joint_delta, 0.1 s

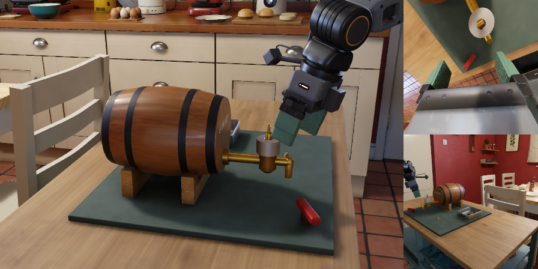R joints -38 22 81 -12 63 70, 499 301 160, 30 -1 -96, -44 -89 -13, 92. Torso joints 325. Camera 531 1060 438, 16 -92 -36, -99 -17 -1

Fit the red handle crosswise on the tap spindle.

R464465567457419422500
